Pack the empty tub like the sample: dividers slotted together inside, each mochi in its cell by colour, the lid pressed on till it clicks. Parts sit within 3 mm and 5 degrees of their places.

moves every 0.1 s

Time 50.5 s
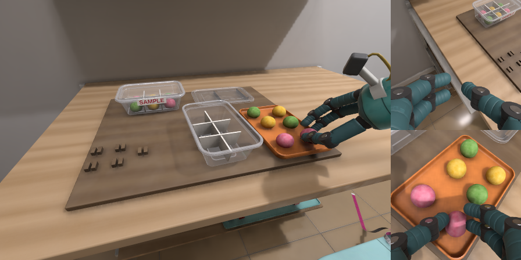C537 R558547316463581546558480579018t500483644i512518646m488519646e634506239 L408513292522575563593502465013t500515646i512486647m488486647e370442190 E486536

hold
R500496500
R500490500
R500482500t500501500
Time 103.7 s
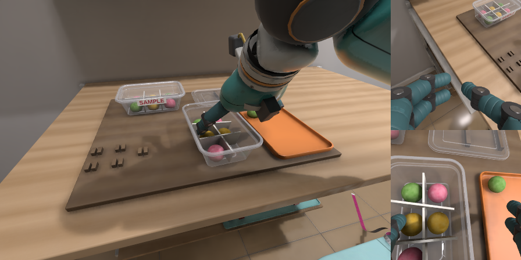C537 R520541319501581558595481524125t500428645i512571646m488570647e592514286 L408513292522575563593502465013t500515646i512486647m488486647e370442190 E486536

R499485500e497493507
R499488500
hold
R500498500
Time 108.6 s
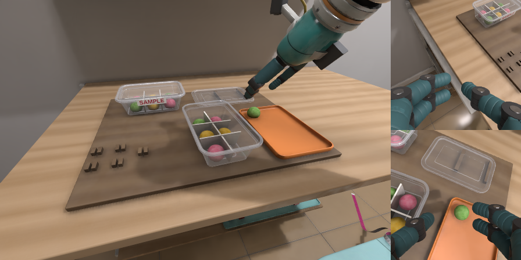C537 R535530332478581554579482559044t500466646i512528647m488528647e618496279 L408513292522575563593502465013t500515646i512486647m488486647e370442190 E486536

R502500505500492500500t500503499i500496499m500496499
R502499506501493500500t500503500i500499500m500499500
R501500505500492500500t500502500
R501500505500492500500
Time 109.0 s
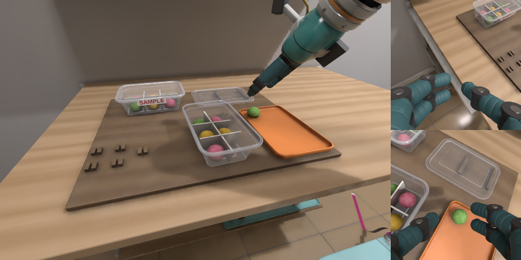C537 R536530334472581552571481568038t500471646i512526647m488526647e621493278 L408513292522575563593502465013t500515646i512486647m488486647e370442190 E486536

R502500505500492500500
R502500505500492500500
R501500506500492500500
R501500506500491500500
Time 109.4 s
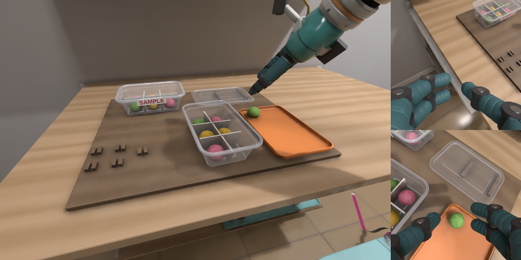C537 R536530337466581548562481576037t500472646i512526647m488526647e623490277 L408513292522575563593502465013t500515646i512486647m488486647e370442190 E486536

R502499506501491500500
R502500505500492500500
R501500505500492500500
R501500506500492500500
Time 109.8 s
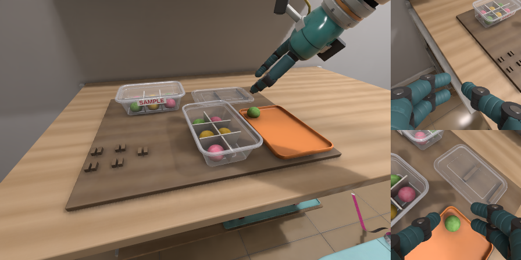C537 R536530339460581543552481583037t500472646i512526647m488526647e625488276 L408513292522575563593502465013t500515646i512486647m488486647e370442190 E486536

R502500506500492501500e503492500
R502503505500493501500
R501508504501494500500
R501516502
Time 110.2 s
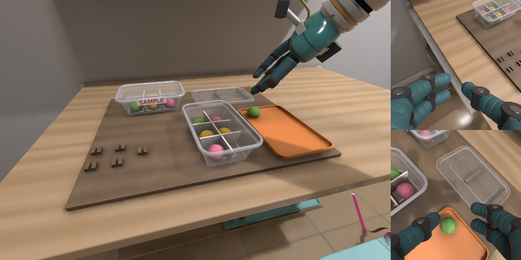C537 R537533341455580540543481588037t500472646i512526647m488526647e625486276 L408513292522575563593502465013t500515646i512486647m488486647e370442190 E486536

R501522501500498500500
R500519500
R500512500
R500506500
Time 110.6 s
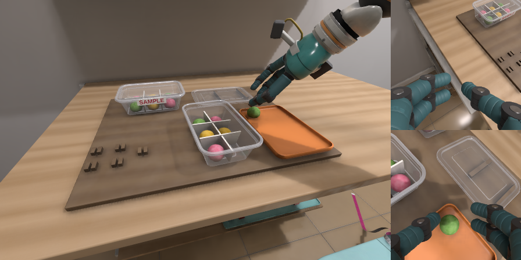C537 R537540341455580539542481589037t500472646i512526647m488526647e625490275 L408513292522575563593502465013t500515646i512486647m488486647e370442190 E486536

hold
hold
R499504499
R499508498
R499511498
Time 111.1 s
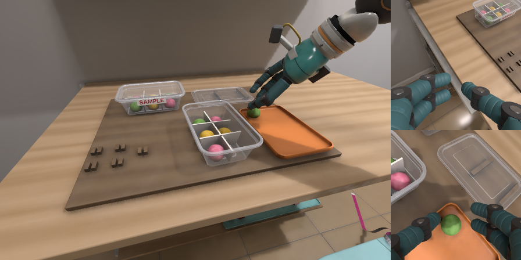C537 R537542341455580539542481589037t500472646i512526647m488526647e625491274 L408513292522575563593502465013t500515646i512486647m488486647e370442190 E486536

R500512499
R500512499
R500510500
R500507500
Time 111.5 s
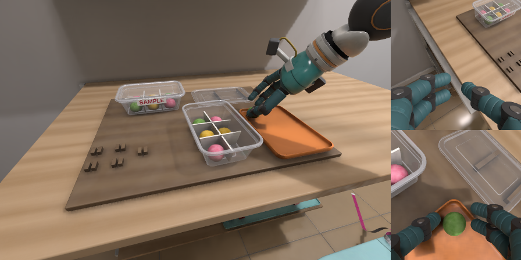C537 R537546340455580539542481589037t500472646i512526647m488526647e624494274 L408513292522575563593502465013t500515646i512486647m488486647e370442190 E486536

R500504500
R500502500
hold
Rt500504500i500496500m500496500
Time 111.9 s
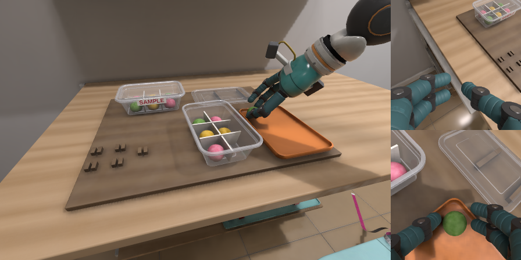C537 R537547340454580539542481589036t500473645i512526647m488526647e624495274 L408513292522575563593502465013t500515646i512486647m488486647e370442190 E486536

Rt500505500i500495500m500495500
Rt500505500i500495500m500495500
Rt500505500i500495500m500495500
Rt500501500i500499500m500499500
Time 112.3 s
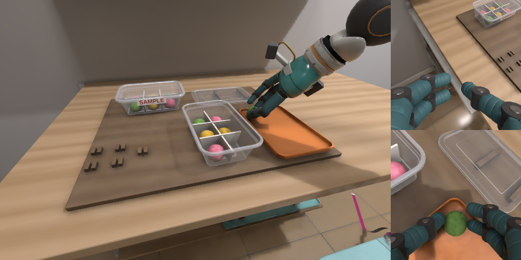C537 R537548340455580539542481589025t500479646i512521647m488521647e624495273 L408513292522575563593502465013t500515646i512486647m488486647e370442190 E486536

Rt500504499i500497499m500497499
Rt500505499i500496499m500496499
hold
hold
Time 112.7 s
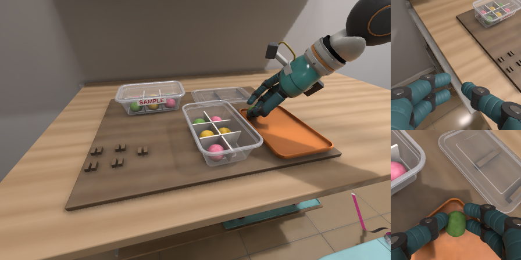C537 R537548340455580539542481589018t500482645i512517646m488519646e624495273 L408513292522575563593502465013t500515646i512486647m488486647e370442190 E486536

Rt500503499i500498500m500497499
Rm500497499
R500499500
R500495500i500499500m500497500
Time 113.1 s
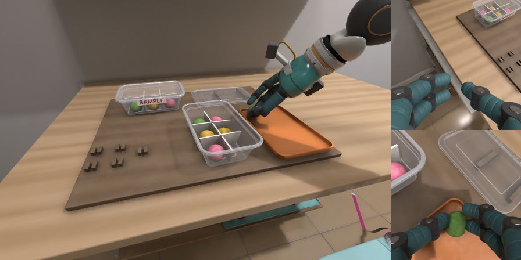C537 R537547340455580539542481589016t500483644i512516646m488518646e624495274 L408513292522575563593502465013t500515646i512486647m488486647e370442190 E486536

R500489500
R500481500
R499475499
R496475494t500501500
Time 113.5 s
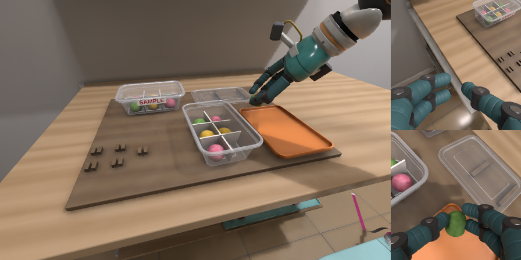C537 R536538340455580539542481588016t500483644i512515646m488517647e625491274 L408513292522575563593502465013t500515646i512486647m488486647e370442190 E486536

R492477487500498500500i500501500
R486485475500495501500t500500501m500499499
R480493463499493500500e502497499
R476499457499492500500m500499500e499502500
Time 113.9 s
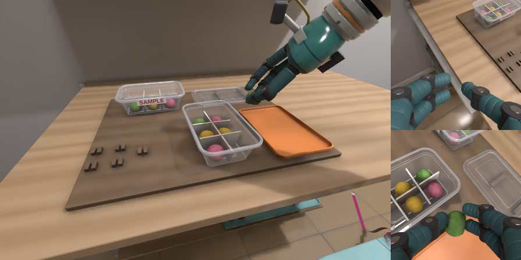C537 R529533327452580535535481592017t500482646i512516646m488518646e626488275 L408513292522575563593502465013t500515646i512486647m488486647e370442190 E486536

R475500456500492500500i500501501
R477503458500493500500
R480504463500493500500
R485506473499495500500i500499500
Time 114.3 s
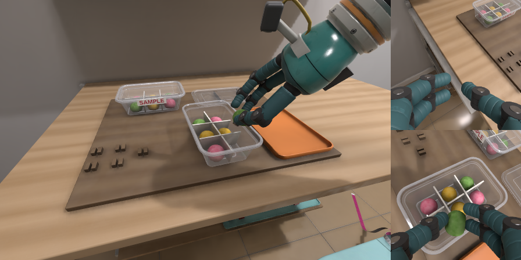C537 R520534310448580530525481595018t500482646i512517647m488518647e623493275 L408513292522575563593502465013t500515646i512486647m488486647e370442190 E486536

R490509483499497500500
R495509492
R499508498500499500500
hold
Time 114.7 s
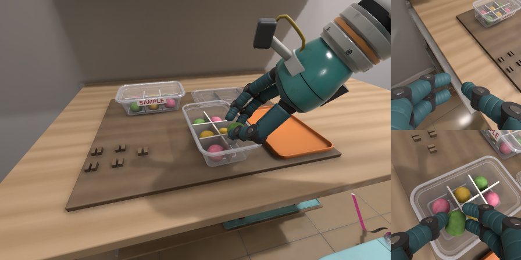C537 R518537307448580529524481595018t500482646i512516647m488518647e622497274 L408513292522575563593502465013t500515646i512486647m488486647e370442190 E486536

hold
R500500500
hold
R500501500
R501502501
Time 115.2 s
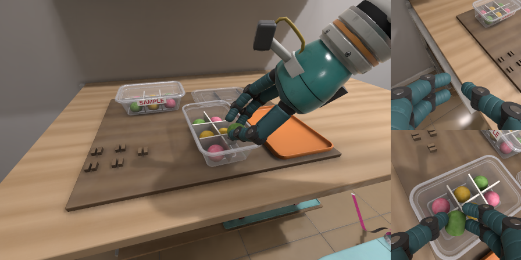C537 R518538307447580529523481595018t500482646i512516647m488518647e622497274 L408513292522575563593502465013t500515646i512486647m488486647e370442190 E486536

R502504501
R502504500
R501503500
hold
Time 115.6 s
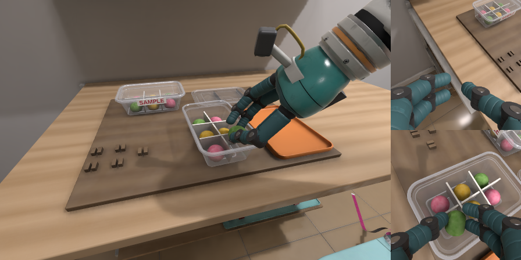C537 R519539307447580529523481595018t500482646i512516647m488518647e623497273 L408513292522575563593502465013t500515646i512486647m488486647e370442190 E486536

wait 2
R500500500
Rt500499500i500502500m500500499
Rt500496500i500505500m500503500
Rt500494500i500507500m500505500
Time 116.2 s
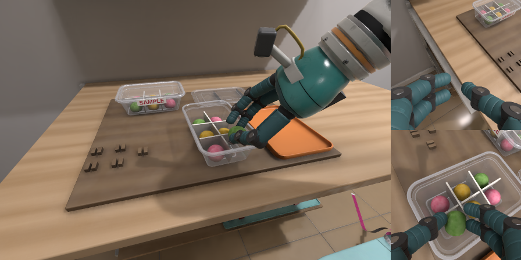C537 R519539307447580529523481595023t500480646i512519647m488520647e622497273 L408513292522575563593502465013t500515646i512486647m488486647e370442190 E486536

Rt500494500m500505500
Rt500496499
hold
hold
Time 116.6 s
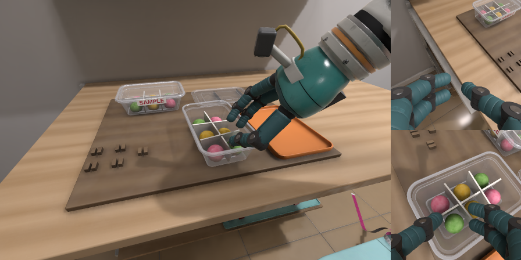C537 R519539307447580529523481595032t500475645i512523647m488524647e622497273 L408513292522575563593502465013t500515646i512486647m488486647e370442190 E486536

hold
Rt500501500
Rm500499500
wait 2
R499491500500501501500
R498483499500502501500t500495500i500505500m500505500
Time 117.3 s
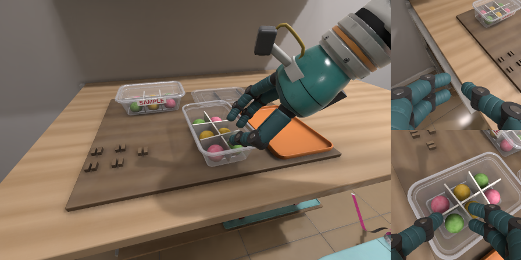C537 R519538307447580529524481595030t500476645i512523647m488523647e623497274 L408513292522575563593502465013t500515646i512486647m488486647e370442190 E486536

R496484498499507501500t500487500i500513500m500513500
R493490498498512502500t500479500i500521500m500521500
R491495498497514503500t500474500i500526500m500526500
R491499497497515503500t500475500i500528500m500528500
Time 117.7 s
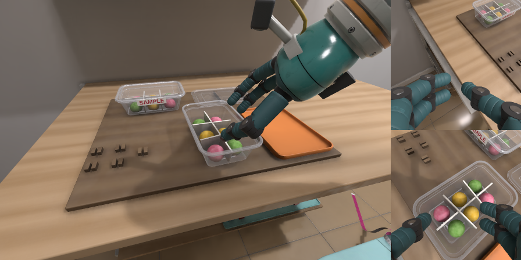C537 R516533306450579535539485591068t500457645i512542647m488542647e618500276 L408513292522575563593502465013t500515646i512486647m488486647e370442190 E486536

R490501497497516502500t500472500i500527500m500528500
R490501497496517503500t500483500i500519499m500519499
R490501496496518503500t500490500i500512499m500511499e476519506
R490501496497518502500t500494499i500505499
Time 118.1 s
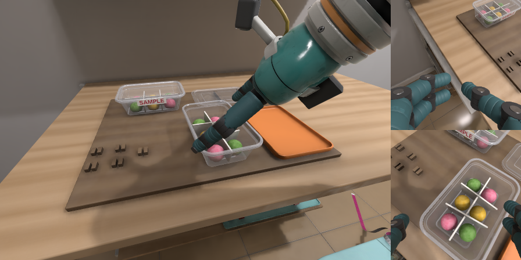C537 R512533305456580542562492578120t500432646i512568647m488568647e609509278 L408513292522575563593502465013t500515646i512486647m488486647e370442190 E486536

R489501497497517503500t500495500
R489502497496517503500t500498500
R490502497497516502500
R491503497497515502500
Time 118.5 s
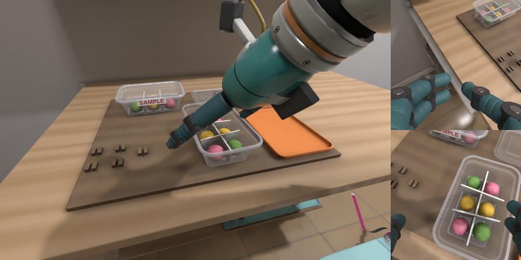C537 R508534304465580548580498560125t500428646i512570646m488570647e596518280 L408513292522575563593502465013t500515646i512486647m488486647e370442190 E486536

R493508498497512502500
R495513499498508501500e491509496
R498513499e498505496
R500511499500501500500e502503496
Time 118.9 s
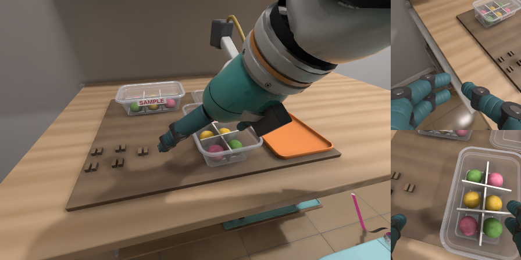C537 R505538303470581550587502549125t500428646i512571646m488570647e591522278 L408513292522575563593502465013t500515646i512486647m488486647e370442190 E486536

R500506500
hold
hold
hold
R500505501499501500500
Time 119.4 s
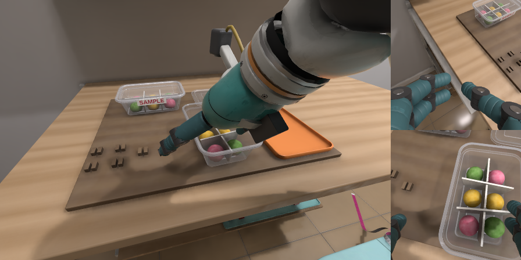C537 R505539303470581550587502549125t500428646i512570646m488570647e591522278 L408513292522575563593502465013t500515646i512486647m488486647e370442190 E486536

R500509501
R499510501
R499507500
R498504499
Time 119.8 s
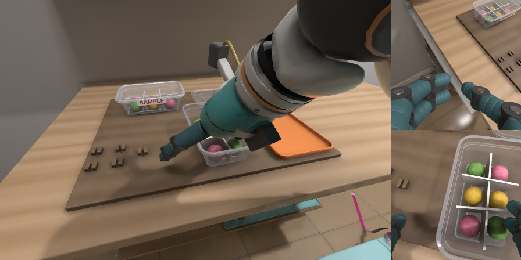C537 R505543304471582550588502548125t500428646i512571646m488570647e592524276 L408513292522575563593502465013t500515646i512486647m488486647e370442190 E486536

R498501498
R499500496
R501500496
R501501497
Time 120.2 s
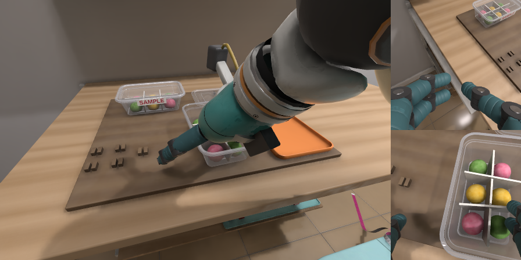C537 R505543302470582550588502548125t500428646i512571646m488570647e591524276 L408513292522575563593502465013t500515646i512486647m488486647e370442190 E486536

R501499498
R500492498
R499485499
R500485500e495494509
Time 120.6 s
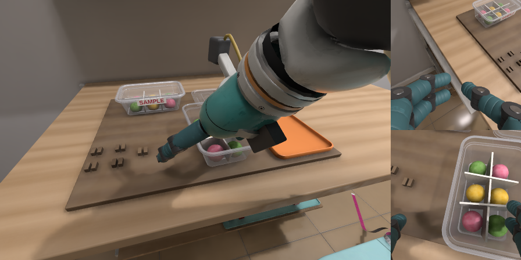C537 R505540302471582550588502548125t500428646i512571646m488570647e590524277 L408513292522575563593502465013t500515646i512486647m488486647e370442190 E486536

R500488501
R500494501
R500498500
hold
